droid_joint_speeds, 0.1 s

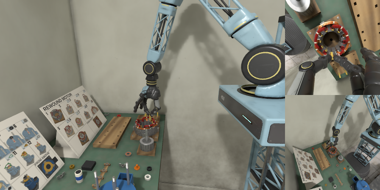R joints 38 36 4 127 -11 13 10, 499 -301 884, 7 -5 -100, 82 -56 9, 2, tips 0 -14 176, 30 94 177, 0 11 178, -30 96 176. Torso joints 564. Base. Camera 438 639 1292, 10 -95 -30, -99 -10 -4

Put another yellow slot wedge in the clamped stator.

[-0.04, 0.01, -0.03, 0.04, 0.00, -0.09, 0.02, 1.00, 0.000, 0.000, 0.000, 0.000, 0.000, 0.000, 0.000, 0.000, 0.000, 0.000, 0.000, 0.000, 0.000, 0.000, 0.000, 0.00]
